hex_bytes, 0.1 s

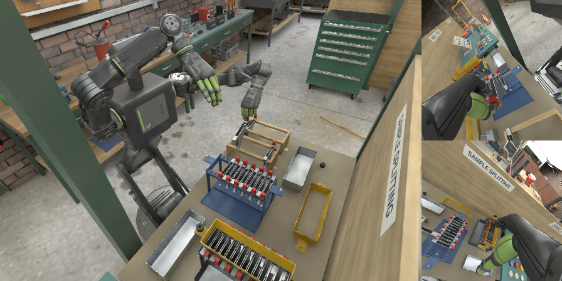R -38 400 680, 0 100 0, 77 0 -64, 96, tips 15 -12 123, 21 106 124, 4 106 125, -13 107 122, -28 104 102. L 138 652 888, 0 100 1, 53 -1 85, 3, tips 15 -33 124, 16 -58 126, 7 -45 62, -11 -43 56, -22 -42 51. Base. Camera 1024, -3 67 75, 100 5 0

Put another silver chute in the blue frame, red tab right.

8008008008008008000008008008008008008008008008008008008008008008008696C280F8007FA81DFFF800800800800800800800800800800800800800800800800800800
